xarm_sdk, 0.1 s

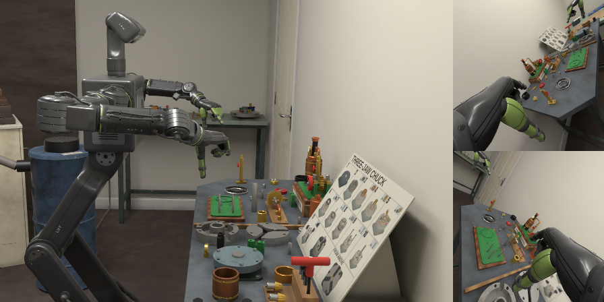R 363 -335 212, 27 31 -91, 61 67 41, 72, tips 15 -12 123, 15 105 124, 6 44 75, -10 40 66, -21 39 60. L 365 335 211, 28 -30 -91, -61 68 -41, 72, tips 15 12 123, 16 -105 124, 6 -43 75, -10 -40 66, -21 -39 60. Base. Camera 332 -1732 546, 4 98 -21, 100 -4 3
right.set_servo_cartesian([362.6, -334.9, 212.0, 155.8, -0.2, 137.8])
right.set_gripper_position(636)
right.move_thumb(15.1, -12.3, 123.0)
right.move_index(15.2, 105.4, 123.7)
right.move_middle(6.0, 43.6, 74.5)
right.move_ring(-10.0, 40.0, 65.9)
right.move_little(-21.1, 38.8, 59.9)
left.set_servo_cartesian([365.1, 334.9, 210.9, -155.9, 0.1, -137.8])
left.set_gripper_position(635)
left.move_thumb(15.1, 12.3, 123.0)
left.move_index(15.6, -105.5, 123.8)
left.move_middle(6.2, -43.4, 74.8)
left.move_ring(-9.6, -40.2, 65.8)
left.move_little(-21.3, -38.8, 59.6)
base.move(0.0, 0.0, 0.0)

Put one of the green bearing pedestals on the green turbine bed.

right.set_servo_cartesian([362.6, -335.0, 205.4, 155.9, -0.1, 137.7])
right.set_gripper_position(633)
right.move_thumb(14.9, -12.0, 123.1)
right.move_index(15.9, 105.6, 124.2)
right.move_middle(6.6, 44.0, 75.2)
right.move_ring(-9.7, 39.6, 66.6)
right.move_little(-20.9, 38.7, 59.8)
left.set_servo_cartesian([365.3, 335.1, 210.8, -156.0, 0.0, -137.8])
left.set_gripper_position(632)
left.move_thumb(15.0, 12.0, 123.1)
left.move_index(15.5, -105.6, 124.0)
left.move_middle(6.2, -43.4, 74.7)
left.move_ring(-9.6, -40.3, 65.7)
left.move_little(-21.2, -38.8, 59.4)
base.move(0.0, 0.3, 0.0)
